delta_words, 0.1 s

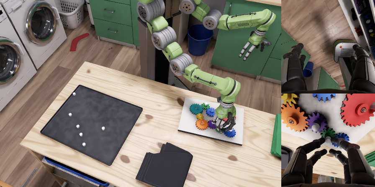R 374 1082 630, 5 97 -25, 98 0 18, 13, tips 18 -15 146, 18 15 146, -18 10 145, -18 -11 145. L 655 1052 1150, 0 100 0, -85 0 -52, 126, tips 18 74 147, 18 -74 147, -18 -74 147, -18 74 147. Base. Camera 1148, -3 78 62, 100 4 0

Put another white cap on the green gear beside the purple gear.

R near 2 close 13t500508497i500489496m500491497r500508496 L right 0 tipaway 0 B500500500
